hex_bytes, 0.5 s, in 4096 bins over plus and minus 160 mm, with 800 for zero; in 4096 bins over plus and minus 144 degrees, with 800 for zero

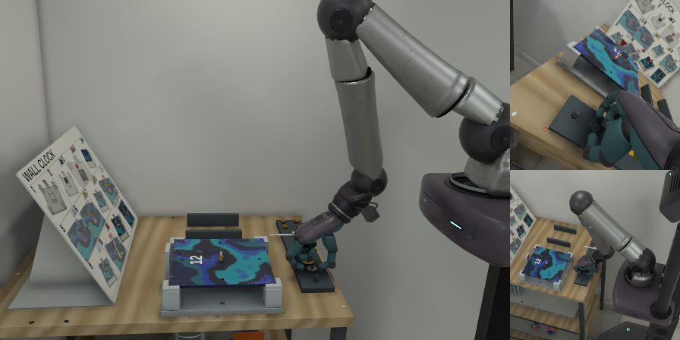R 141 498 917, 0 100 0, -99 0 -11, 17, tips 17 25 106, 17 70 107, 6 44 74, -10 40 66, -22 39 60. Base. Camera 1352, 1 28 96, 100 -4 0

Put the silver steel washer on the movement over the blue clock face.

800800800800800800EB1808842803809792800800800800800800800800800800800800800
